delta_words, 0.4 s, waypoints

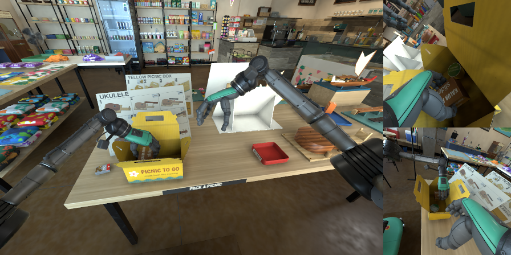R 74 280 407, -13 94 -32, -92 1 39, 70, tips 15 4 125, 21 89 126, 4 89 126, -12 89 122, -26 87 110. L -187 457 425, -1 100 9, -99 0 -11, 53, tips 15 -13 124, 21 -81 125, 4 -81 125, -12 -80 121, -27 -81 109. Base. Camera 532, 1 59 81, 100 -1 0

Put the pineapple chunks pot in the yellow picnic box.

R right 0t500500500i500500500m500500500r500500500l499504499 L down 38 near 1 tipaway 0 close 15t499482497i500508500m500505499r500503500l500500500 B500500500
